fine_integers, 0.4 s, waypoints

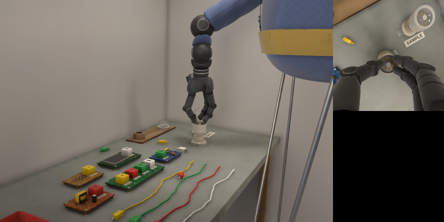R 447 -740 109, 6 -20 -98, -67 -73 11, 19, tips 0 -22 177, 15 19 178, -15 21 179. Base. Camera 137 569 408, 32 -93 -20, -94 -33 2
44701,-73970,10896,27711,-10601,1851,1908,0,-2176,17667,1517,1876,17814,-1517,2089,17891,0,0,0

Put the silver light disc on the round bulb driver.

45070,-74171,12044,27611,-10572,2072,2380,0,-2476,17653,1517,2332,17799,-1517,2339,17803,-3,-3,-5
